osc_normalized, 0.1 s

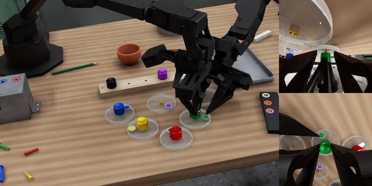R 472 -69 754, 0 0 -100, 83 -56 0, 23. L 455 -48 742, 50 -65 -57, 80 61 0, 36. Camera 1090 -263 1258, -81 10 -57, 18 98 -9

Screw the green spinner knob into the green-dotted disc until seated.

[0.000, 0.000, 0.000, 0.001, -0.001, 0.070, -0.16, 0.000, 0.000, 0.000, 0.000, 0.000, 0.000, -0.09]
